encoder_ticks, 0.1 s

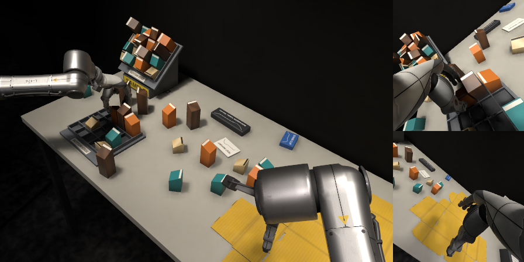R joints 41 96 -21 115 -96 73 -144, 523 -379 264, 0 0 -100, 100 0 0, 104, tips 9 -10 133, 25 112 135, 6 113 135, -11 113 131. L joints 52 63 -51 103 52 -63 46, 729 322 99, 2 0 -100, -99 12 -2, 51, tips 13 -16 134, 26 -84 136, 7 -84 135, -11 -44 66. Torso joints 651. Base. Camera 97 -459 830, 63 43 -65, 60 -80 5
2512,3136,1815,3352,958,2875,412,104,9,-10,133,25,112,135,6,113,135,-11,113,131,2641,2763,1463,3214,2637,1332,2571,51,13,-16,134,26,-84,136,7,-84,135,-11,-44,66,651,0,0,2048

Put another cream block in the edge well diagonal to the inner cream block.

2512,3135,1814,3351,958,2875,411,104,9,-10,133,25,112,135,7,113,135,-11,113,131,2686,2730,1463,3228,2608,1240,2663,52,13,-17,134,26,-84,136,7,-84,135,-11,-44,70,651,0,0,2048
